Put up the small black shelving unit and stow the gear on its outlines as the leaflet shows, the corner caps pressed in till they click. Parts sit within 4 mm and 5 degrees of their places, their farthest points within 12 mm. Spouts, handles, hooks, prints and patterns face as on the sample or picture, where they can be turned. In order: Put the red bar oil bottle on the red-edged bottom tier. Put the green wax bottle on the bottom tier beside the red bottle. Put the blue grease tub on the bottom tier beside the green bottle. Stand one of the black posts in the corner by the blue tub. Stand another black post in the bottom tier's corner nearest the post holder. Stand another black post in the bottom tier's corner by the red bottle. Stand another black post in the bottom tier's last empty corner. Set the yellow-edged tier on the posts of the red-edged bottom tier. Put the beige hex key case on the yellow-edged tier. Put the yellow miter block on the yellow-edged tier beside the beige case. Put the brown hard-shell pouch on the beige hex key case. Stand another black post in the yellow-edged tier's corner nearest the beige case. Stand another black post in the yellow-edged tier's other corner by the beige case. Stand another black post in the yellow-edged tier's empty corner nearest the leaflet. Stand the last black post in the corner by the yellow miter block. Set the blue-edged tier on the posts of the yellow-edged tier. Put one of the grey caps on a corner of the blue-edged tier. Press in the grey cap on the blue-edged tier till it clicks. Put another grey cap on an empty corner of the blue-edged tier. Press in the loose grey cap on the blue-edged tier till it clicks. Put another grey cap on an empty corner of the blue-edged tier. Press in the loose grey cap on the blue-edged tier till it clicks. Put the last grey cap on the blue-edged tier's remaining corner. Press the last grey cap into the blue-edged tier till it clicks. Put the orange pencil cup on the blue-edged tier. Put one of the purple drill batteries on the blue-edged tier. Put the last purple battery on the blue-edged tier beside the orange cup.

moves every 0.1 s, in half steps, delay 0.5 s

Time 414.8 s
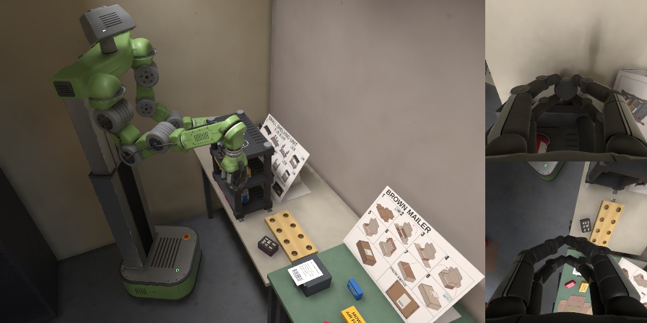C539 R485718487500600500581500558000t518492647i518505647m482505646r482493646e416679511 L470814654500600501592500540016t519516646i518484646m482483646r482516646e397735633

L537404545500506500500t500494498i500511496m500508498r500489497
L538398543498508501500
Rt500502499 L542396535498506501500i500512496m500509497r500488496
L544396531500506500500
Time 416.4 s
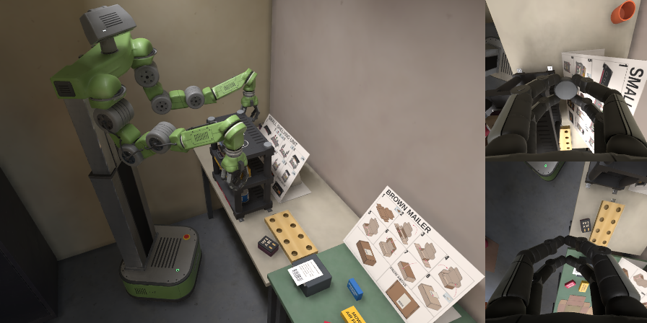C539 R485718487500600500581500558000t518492646i518505646m482506646r482493646e416679511 L502750663500600500595500530016t519516646i518484646m482483646r482516647e428705642

L507442398
L495452393500498500500
L485460391500498500500
L476468390500496500500
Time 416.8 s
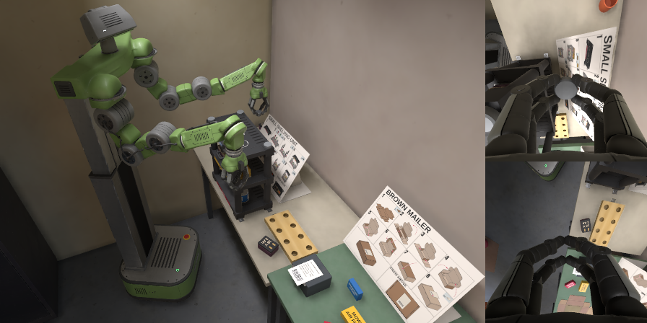C539 R485718487500600500581500558000t518492646i518505646m482506646r482493646e416679511 L514733652500600500596500529016t519516646i518484646m482483646r482516647e439691639

L468474389t499493497i501512495m501509496r501487495
L464480390498496501500i501513495m501510496r501487495
L459484391498496501500i501513495m501510496r501487494
L458488392498496501500i501513496m501510497r501487495
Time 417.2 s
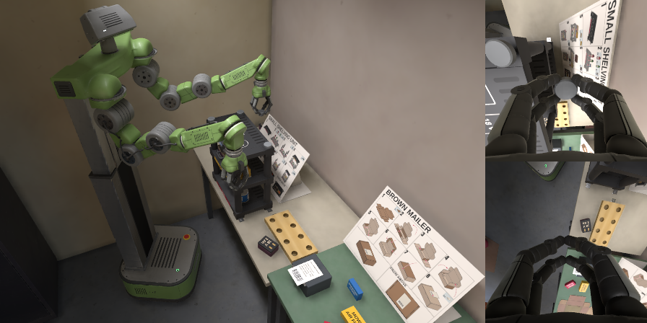C539 R485718487500600500581500558000t518492646i518505646m482506646r482493646e416679511 L515722631500600500595500531016t519516646i518484646m482483646r482516647e441683630

L455490392498496501500i501513495m501510496r501487495
L453492393
L453492393499496498500
L453494393499496498500i501513495m501510496r501487495
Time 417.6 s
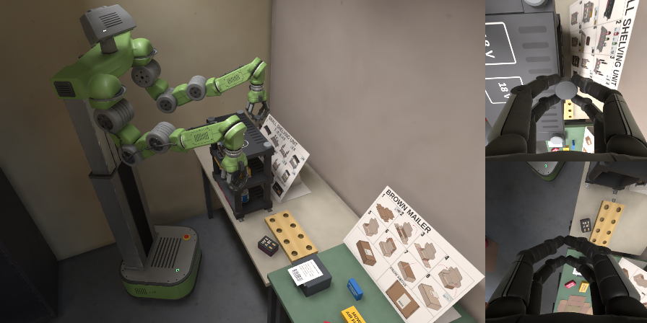C539 R485718487500600500581500558000t518492646i518505646m482506646r482493646e416679511 L509717608500600500594500533015t519515646i518484646m482483646r482516646e437681619

L453494393498496501500i501513495m501510496r501487495
Ri500497498 L453494393498496501500i501513495m501510496r501487495
L453496393498496501500i501513495m501510496r501487495
L455500395i501513495m501510496r501487495
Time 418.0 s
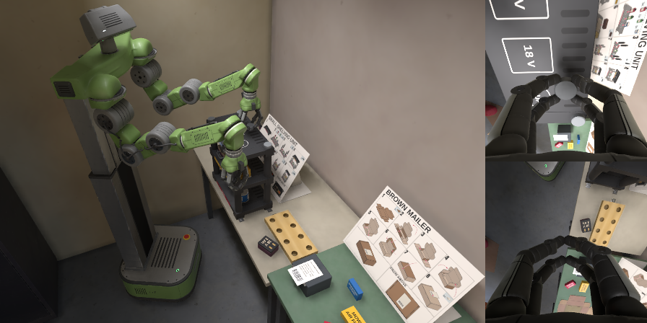C539 R485718487500600500581500558000t518492646i518505646m482506646r482493646e416679511 L500715585500600500593500536015t519515646i518484646m482483645r482516646e432680610

L463510414498498501500i501513495m501510496r501487495
L474524446499498498500i501513495m501510496r501487495e496516473
L485530476i501513495m501510497r501487495
L493522495i501513495m501510497r501487495
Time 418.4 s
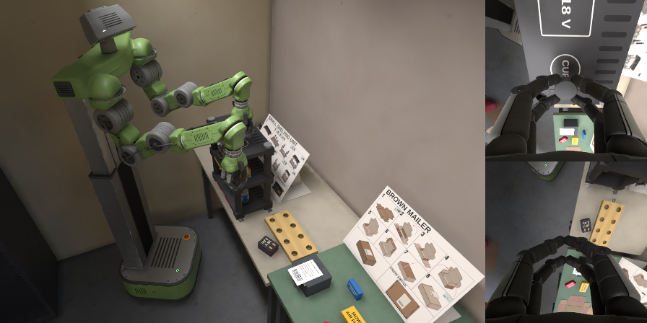C539 R485718487500600500581500558000t518492646i518505646m482506646r482493646e416679511 L490714563500600500592500539015t519515646i518484646m482483645r482516646e428680600

L497514503i501513495m501510496r501487495
Re504502499 L498506504498500501500i501513495m501510496r501487495e503498500
Li501513495m501510496r501487495e504494499
Li501513495m501510496r501487495
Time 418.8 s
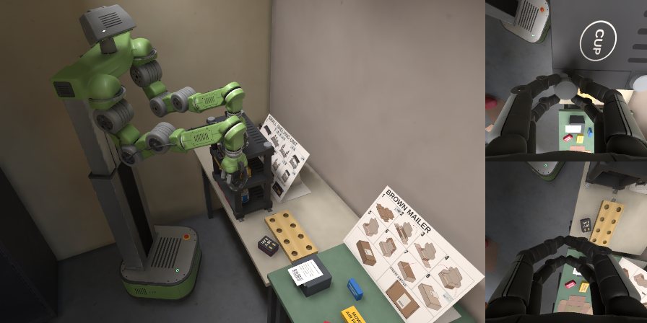C539 R485718486500600500581500558000t518492646i518505646m482506646r482493646e416679511 L484718547500600500592499540015t519515646i518484646m482483645r482516646e426681591

Rr500504499 L497500503i501513495m501510496r501487495
Li501513495m501510496r501487495
Li502513495m502510497r502487495
Li502513495m502510497r502487495
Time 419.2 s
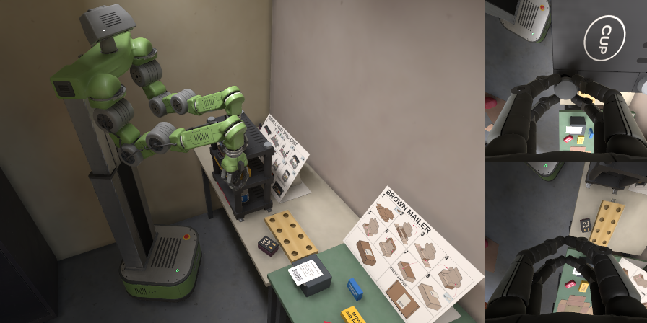C539 R485718487500600500581500558000t518492646i518505646m482506646r482493646e416679512 L484720546500600500592500540015t519515646i518484646m482483645r482516646e425683590

Li502513495m502510497r502487495
L498498507i502513495m502510496r502487495
Li502513495m502510496r502487495
L497498505i502513495m502510496r502487495
Li502513495m502510496r502487495
R497498503 Li502513495m502510496r502487495
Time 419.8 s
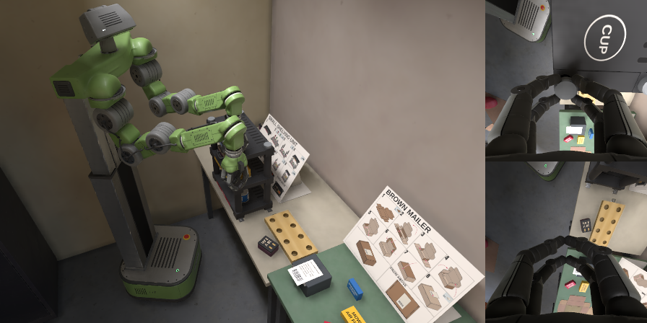C539 R485718487500600500581500558000t518492646i518505646m482506646r482493646e416679511 L484721546500600500592500540015t519515646i518484646m482483646r482516646e425683591

Li502513495m502510496r502487495
L496504501i502513495m502510496r502487495
L493510501i502513495m502510497r502487495
L493514501i502513495m502510497r502487495
L494512502i502513495m502510497r502487495
